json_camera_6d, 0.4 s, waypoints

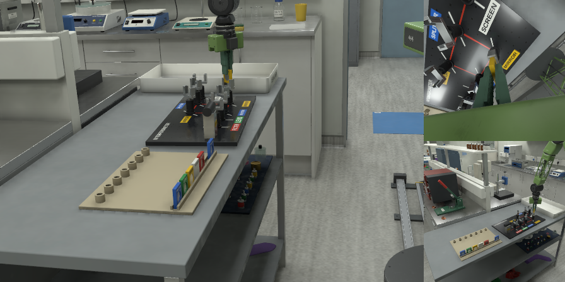R 52 -217 1998, 6 95 31, 82 -22 53, 7. Base. Camera 546, -6 -95 -32
{"arm": {"position": [0.052, -0.217, 1.998], "rotation": [-0.569, -0.224, 0.791, 0.820, -0.221, 0.528], "gripper": 0.007}, "base": [0.000, 0.000, 0.000]}

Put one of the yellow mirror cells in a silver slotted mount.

{"arm": {"position": [0.053, -0.207, 2.001], "rotation": [-0.569, -0.225, 0.791, 0.820, -0.221, 0.528], "gripper": 0.000}, "base": [0.000, 0.000, 0.000]}
